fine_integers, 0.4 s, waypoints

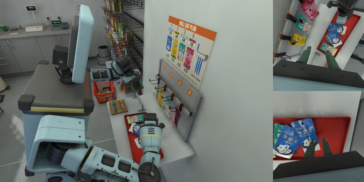R 440 -107 856, -1 1 -100, 13 -99 -1, 25. L 447 117 1115, 40 -22 -89, -91 -19 -36, 50. Base. Camera 207 -622 1674, 24 77 -59, 96 -29 0
44002,-10658,85612,-31285,-2106,94,2500,44715,11680,111451,-22416,19398,-6972,4972,0,0,0

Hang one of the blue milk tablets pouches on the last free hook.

44460,-10659,85921,-31289,-2221,27,2500,44688,11665,111464,-22415,19400,-6977,4972,4,-2,-1
